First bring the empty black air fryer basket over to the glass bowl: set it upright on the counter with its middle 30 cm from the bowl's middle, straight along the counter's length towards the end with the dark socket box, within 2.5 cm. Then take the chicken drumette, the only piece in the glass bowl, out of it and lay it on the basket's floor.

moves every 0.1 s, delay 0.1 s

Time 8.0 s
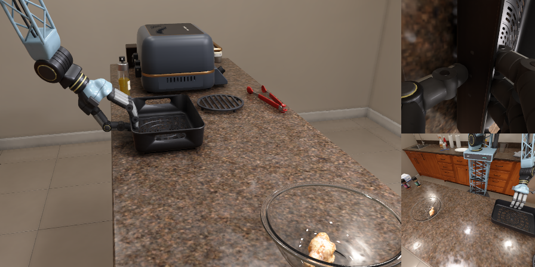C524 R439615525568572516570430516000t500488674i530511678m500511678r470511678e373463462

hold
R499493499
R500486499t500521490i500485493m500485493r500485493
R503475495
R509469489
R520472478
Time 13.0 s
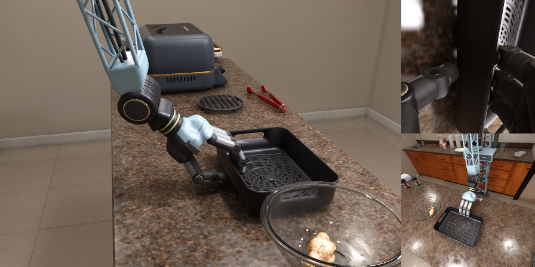C524 R511615453568571517569430517022t500476675i530521678m500521678r470522678e433459407

R499487499t500492501i500508500m500508501r500508501e498491489
R499474499t500489500i500511500m500511500r500511500e495483479
R500464498t500488500i500512500m500512500r500512500e491477473
R503459494501504503500t500489500i500511500m500511500r500511500e486473472
R506460488502508506500t500492500r500507500e479471484
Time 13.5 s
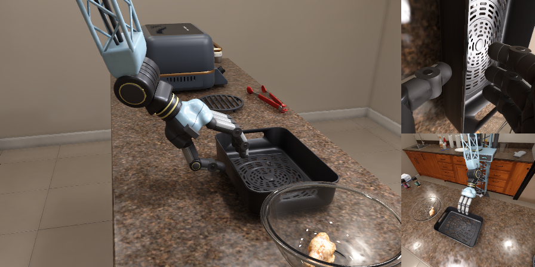C524 R511601451568572516570430515047t500464676i530535678m500535678r470535678e429449396

R509470486502509508500m500504500e477476498
R510479486502508507500e479483507
R510485486501508507500e481488513
R511486484501509507500e485491512
R510490485502508506500e493495504
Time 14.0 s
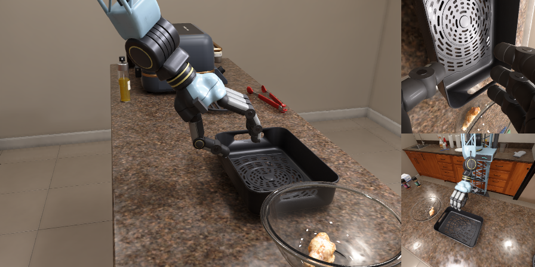C524 R516590445561579509579439503055t500460676i530539678m500538678r470538678e420441397

R510494485502507506500e501499493
R511496483501507506500e509501481
R512496482501508506500e515503471
R515497477502510507500
R518498473503511509500
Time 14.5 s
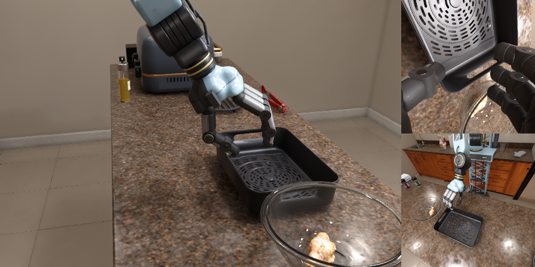C524 R522587436553585503585448490056t500459676i530539678m500538678r470538678e422440391

R520499469503511510500
R522498466503512511500
R524498464503514511500e523520457
R526498463504514512500e523523460
R527498462504514512500e522525466
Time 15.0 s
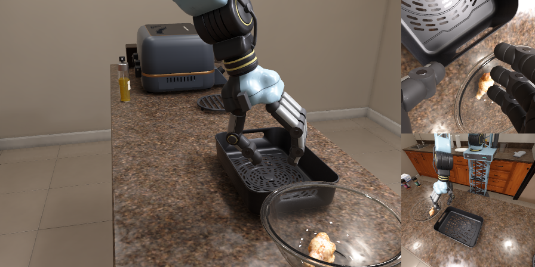C524 R534586419535593497588466467056t500459676i530539678m500539678r470538678e434448370

R527498462503515512500e521527473
R526498462503515511500e520529476
R526498462503514511500
R524498463503513511500
R522499469503512510500
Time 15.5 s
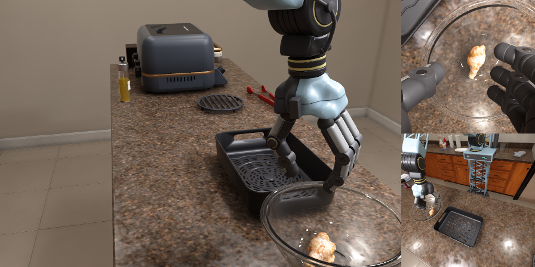C524 R550585397511599496580489441056t500459676i530539678m500539678r470538678e448466354

R517500477502510507500
R511499484501506504500
R505499491500503502500
R502499496
hold
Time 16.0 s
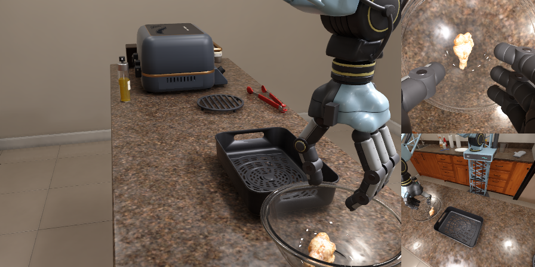C524 R555585389502600498574497433056t500459676i530539678m500539678r470538678e452473352

hold
hold
R499505500t500499500i500501500m500501500r500501500
R498511500
R497522500499500501500
R496531500e508514500
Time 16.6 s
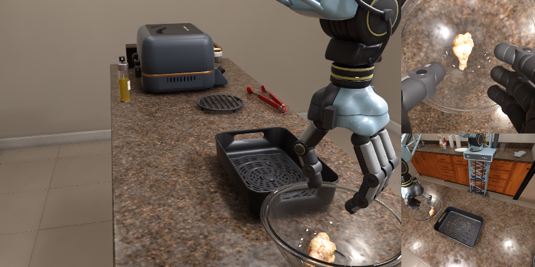C524 R555587389503600498574496433056t500459676i530539678m500539678r470539678e452474353

R495539500499500502500e509518500
R495541500499501501500e509519502
R496538500e509518502
R498532500499500500500e507516501
R500524498
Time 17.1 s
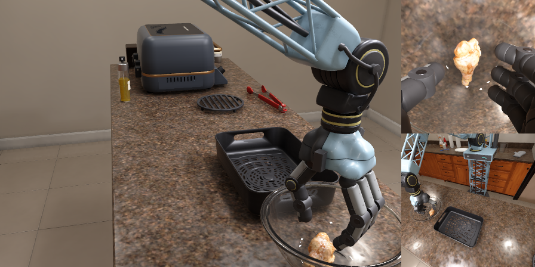C524 R553608389500600496573497432057t500459676i530539678m500539678r470539678e458485354

R500518499
R500513500
R500509499t500502500i500498500m500498500r500498500
R500506498t500505500i500495500m500495500r500495500
R501504498
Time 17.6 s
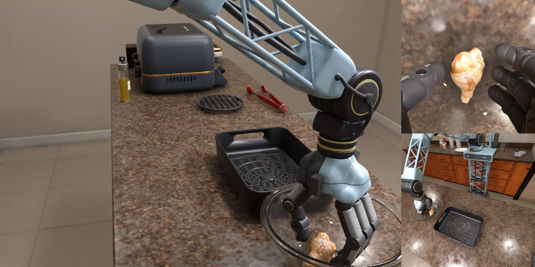C524 R553616389500600495573496432057t500459676i530539678m500539678r470539678e459489354

R501502499t500505500i500494500m500494500r500495500
R501502499t500501500i500499500m500499500r500499500
R501502499t500504499i500497499m500497499r500498499
R501502499t500502500i500498500m500498500r500498500
Ri500499500r500499500
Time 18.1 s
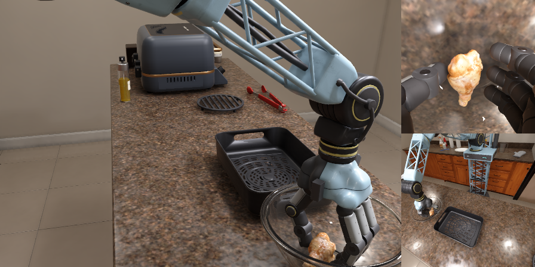C524 R553617388500600495573496432046t500464676i530534678m500534678r470534678e459490354

Rt500504499i500498500m500498500r500498500
Rt500501500r500499500
Rt500504500i500495500m500496500r500496500
Rt500504500i500495500m500495500r500495500
Ri500495500m500495500
Rt500505500i500495500m500495500r500495500
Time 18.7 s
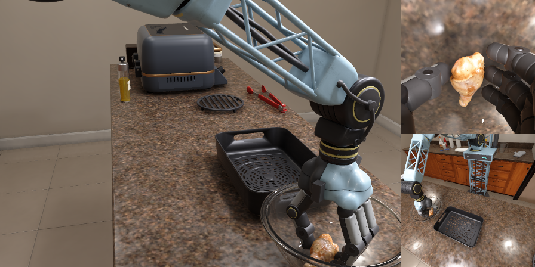C524 R553617388500600495573496432037t500468676i530528678m500529678r470529678e460490354

Ri500495500m500494500r500495500
Rt500505500i500495500
Rt500501500i500495500m500498499r500495500
Ri500495500r500495500
Ri500495500
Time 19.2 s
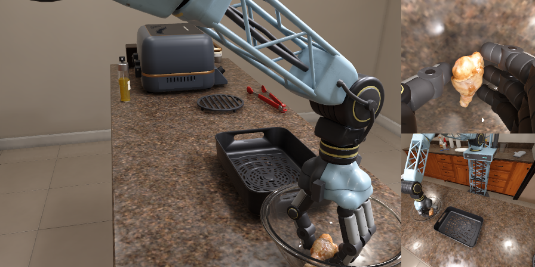C524 R553617388500600495573496432036t500469676i530522678m500528679r470522678e460490354

Rt500501499i500495500r500495500
Ri500494500r500495500
Ri500494500r500495500
Rt500501500i500493500m500499500r500494500
Ri500492499r500494500
Ri500492499r500493499
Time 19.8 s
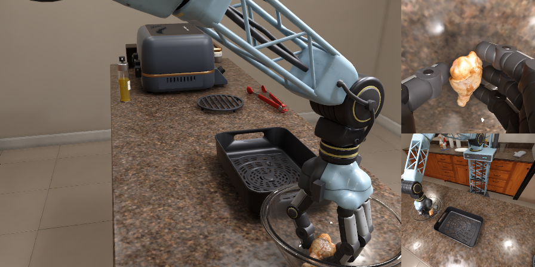C524 R553617388500600495573496432037t500467676i530517679m500527678r470518679e460490354

Ri500491498r500492499
Ri500492499r500492499
Rt500503499i500492499r500497499
Ri500497499m500499500r500496499
Rt500507498i500496498m500497500r500495498
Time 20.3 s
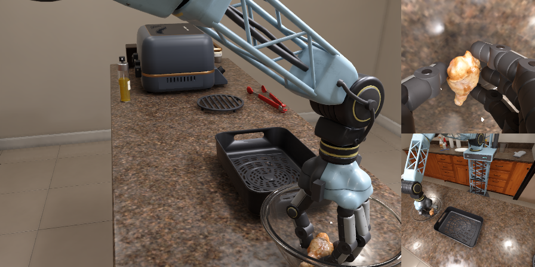C524 R553617388500600495573496432038t500465677i530511680m500526678r470514679e460490354

Rt500510497i500495497m500496499r500493497
Rt500512497i500493497m500496499r500492497
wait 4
R500501500
hold
hold
R500501500
hold
R500500500
R500496500
R499491500
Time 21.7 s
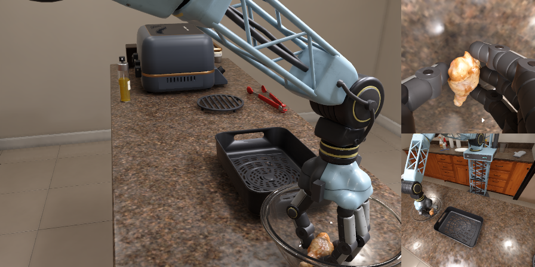C524 R553617388500600495573496432033t500467676i530510679m500524678r470514679e460490354

R499482502
R499474505
R498464508
R498456511e490477502
R496452517e490477505
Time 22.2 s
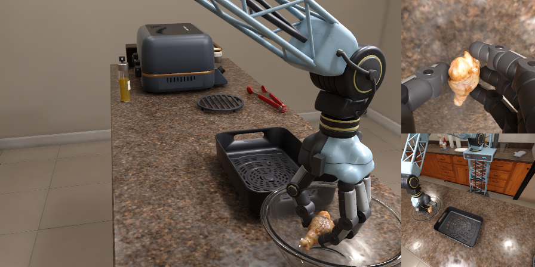C524 R553604391500600495573496432033t500467676i530510679m500524678r470514679e457483355

R495454525e490478510
R493463537
R491474545
R490487550
R490495552
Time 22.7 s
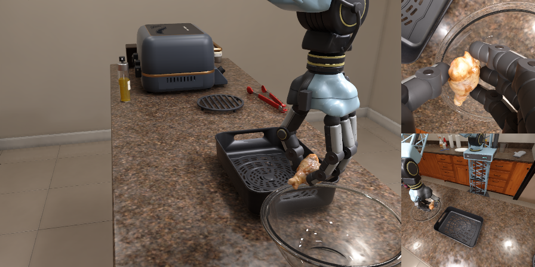C524 R548585411500600495573496432033t500467676i530510679m500524678r470514679e452472365

R489499553e501504527
R489501553
R490504552
R490508552
R490519548
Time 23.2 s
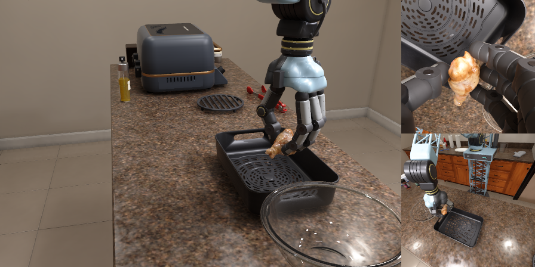C524 R542586439500600495573496432033t500467676i530510679m500524678r470514679e452476381

R491529542e505521524
R494539532
R496545523
R497543515
R498536509
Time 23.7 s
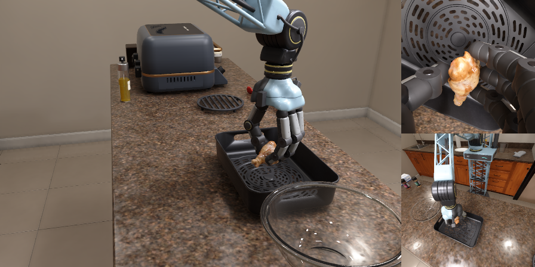C524 R538604454500600495573496432033t500467676i530510679m500524678r470514679e454486391

R499526504
R499518502
R500511501
R500508500
R500504500
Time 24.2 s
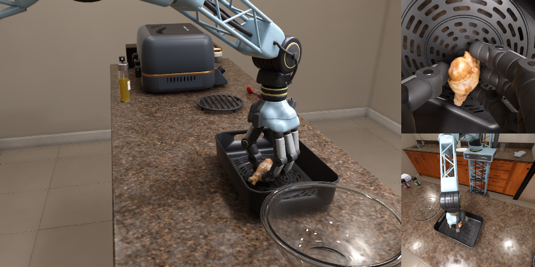C524 R537616456500600495573496432033t500467676i530510679m500524678r470514679e456494395

R500501500
hold
hold
Rt500508498i500497498m500499499r500496498
Rt500503499i500509499m500504500r500506499
Rt500497499i500516499m500509500r500518499
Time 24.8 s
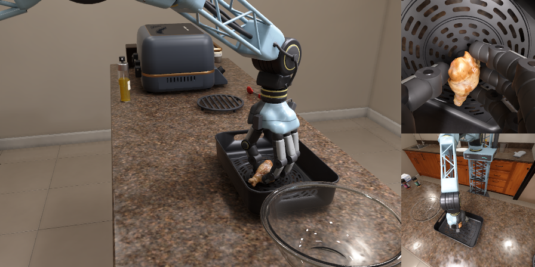C524 R537616456500600495573496432034t500467676i530510679m500524678r470514679e456495395

Rt500495500i500523499m500510500r500518499
Rt500494500i500521499m500508500r500518499
Rt500496500i500513500r500509500
Rt500498500i500505500
hold
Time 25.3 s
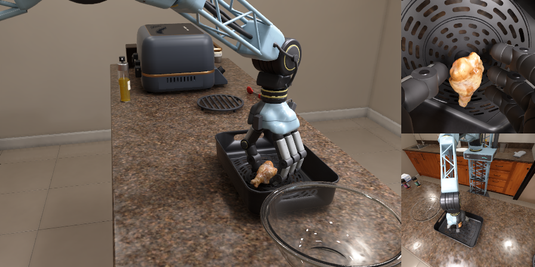C524 R538616456500600495573496432049t500462676i530536678m500535678r470535678e456495395

R500497500t500496500i500503500m500504500r500504500
R500492500t500493500i500507500m500507500r500507500e500497495
R499482499
R499470498
R495459499
R491451497
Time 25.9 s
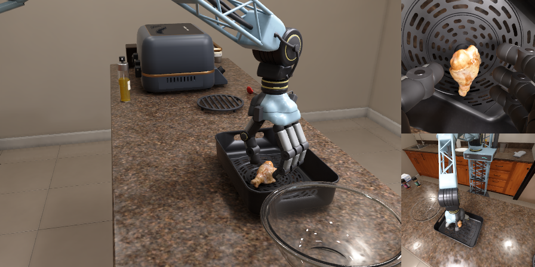C524 R537609456500600495573496432061t500457676i530542678m500541678r470542678e455490393

R489450495
R489455495e488470488
R491466496
R495478497
R497489499
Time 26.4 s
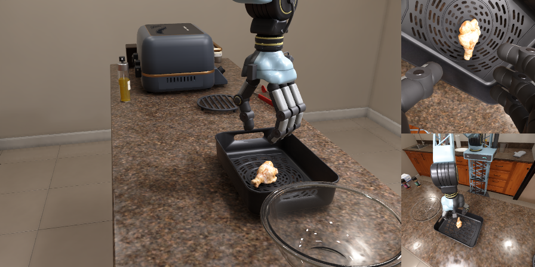C524 R533586454501600495573496432063t500456676i530542678m500542678r470542678e449473388

R499496500
hold
hold
hold
hold
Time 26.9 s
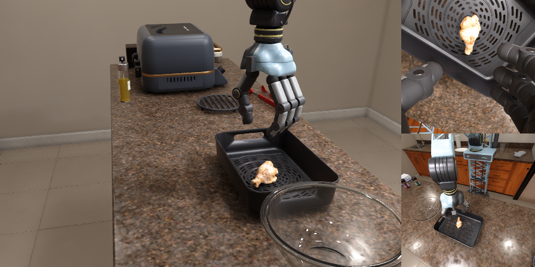C524 R532583454500600495573496432063t500456676i530542678m500542678r470542678e448472388

hold
hold
hold
hold
hold
